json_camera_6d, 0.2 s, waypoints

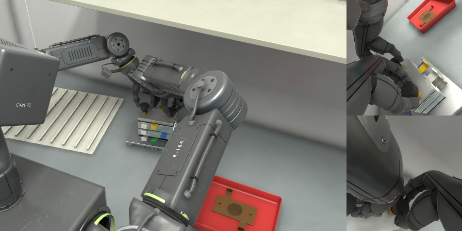R -5 -17 1076, -4 78 62, 71 -41 56, 23, tips 7 21 104, 21 56 105, 5 57 105, -8 35 47, -18 34 44. L -86 -33 1089, -5 78 62, -95 -23 21, 24, tips 15 -20 105, 21 -57 106, 5 -56 105, -8 -35 47, -18 -35 43. Base. Camera 1575, 4 -78 -62
{"right": {"position": [-0.005, -0.017, 1.076], "rotation": [-0.698, -0.465, 0.544, 0.715, -0.414, 0.564], "gripper": 0.023, "thumb": [0.007, 0.021, 0.104], "index": [0.021, 0.056, 0.105], "middle": [0.005, 0.057, 0.105], "ring": [-0.008, 0.035, 0.047], "little": [-0.018, 0.034, 0.044]}, "left": {"position": [-0.086, -0.033, 1.089], "rotation": [-0.308, 0.581, -0.753, -0.950, -0.227, 0.213], "gripper": 0.024, "thumb": [0.015, -0.020, 0.105], "index": [0.021, -0.057, 0.106], "middle": [0.005, -0.056, 0.105], "ring": [-0.008, -0.035, 0.047], "little": [-0.018, -0.035, 0.043]}, "base": [0.000, 0.000, 0.000]}

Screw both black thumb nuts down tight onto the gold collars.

{"right": {"position": [-0.006, -0.017, 1.076], "rotation": [-0.955, -0.211, 0.209, 0.295, -0.581, 0.759], "gripper": 0.027, "thumb": [0.008, 0.019, 0.104], "index": [0.021, 0.059, 0.105], "middle": [0.005, 0.058, 0.105], "ring": [-0.008, 0.035, 0.047], "little": [-0.018, 0.034, 0.044]}, "left": {"position": [-0.086, -0.033, 1.089], "rotation": [0.191, 0.616, -0.764, -0.980, 0.078, -0.182], "gripper": 0.028, "thumb": [0.015, -0.018, 0.105], "index": [0.020, -0.059, 0.106], "middle": [0.005, -0.058, 0.105], "ring": [-0.009, -0.035, 0.047], "little": [-0.018, -0.034, 0.043]}, "base": [0.000, 0.000, 0.000]}
